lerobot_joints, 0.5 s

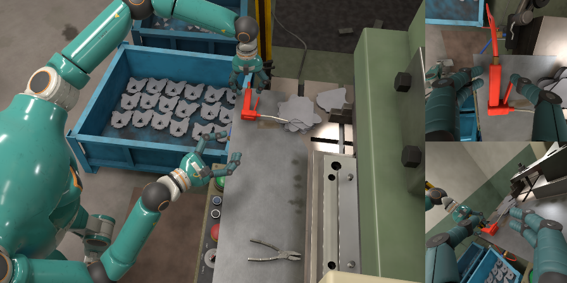R joints 58 -3 -25 109 10 -50 130, 548 181 1030, 68 73 -4, 59 -58 -57, 49, tips 0 -36 145, 12 30 146, -12 30 146. L joints 131 83 -123 71 -57 69 3, 580 459 934, 11 -8 -99, 99 0 11, 43, tips 0 32 146, 12 -28 147, -12 -28 147. Torso joints 409. Camera 590 -399 2011, -8 51 -85, 99 14 0
{"right_j1.pos": 57.5, "right_j2.pos": -3.0, "right_j3.pos": -25.5, "right_j4.pos": 108.8, "right_j5.pos": 9.9, "right_j6.pos": -49.9, "right_j7.pos": 130.1, "right_grip.pos": 39, "right_thumb_x.pos": 0.0, "right_thumb_y.pos": -36.2, "right_thumb_z.pos": 145.1, "right_index_x.pos": 11.5, "right_index_y.pos": 29.6, "right_index_z.pos": 146.2, "right_middle_x.pos": -11.5, "right_middle_y.pos": 29.6, "right_middle_z.pos": 146.2, "left_j1.pos": 130.8, "left_j2.pos": 83.0, "left_j3.pos": -122.9, "left_j4.pos": 71.5, "left_j5.pos": -56.9, "left_j6.pos": 69.0, "left_j7.pos": 3.3, "left_grip.pos": 34, "left_thumb_x.pos": 0.0, "left_thumb_y.pos": 31.7, "left_thumb_z.pos": 146.0, "left_index_x.pos": 11.5, "left_index_y.pos": -28.2, "left_index_z.pos": 146.9, "left_middle_x.pos": -11.5, "left_middle_y.pos": -28.2, "left_middle_z.pos": 146.9, "t1.pos": 409.4}

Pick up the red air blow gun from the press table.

{"right_j1.pos": 58.6, "right_j2.pos": -11.1, "right_j3.pos": -25.0, "right_j4.pos": 98.9, "right_j5.pos": 0.0, "right_j6.pos": -45.6, "right_j7.pos": 134.8, "right_grip.pos": 37, "right_thumb_x.pos": 0.0, "right_thumb_y.pos": -32.7, "right_thumb_z.pos": 145.3, "right_index_x.pos": 11.5, "right_index_y.pos": 31.8, "right_index_z.pos": 146.5, "right_middle_x.pos": -11.5, "right_middle_y.pos": 31.8, "right_middle_z.pos": 146.5, "left_j1.pos": 129.3, "left_j2.pos": 82.7, "left_j3.pos": -123.0, "left_j4.pos": 71.8, "left_j5.pos": -56.7, "left_j6.pos": 67.2, "left_j7.pos": 3.2, "left_grip.pos": 31, "left_thumb_x.pos": 0.0, "left_thumb_y.pos": 28.7, "left_thumb_z.pos": 146.0, "left_index_x.pos": 11.5, "left_index_y.pos": -27.2, "left_index_z.pos": 146.9, "left_middle_x.pos": -11.5, "left_middle_y.pos": -27.2, "left_middle_z.pos": 146.9, "t1.pos": 409.7}
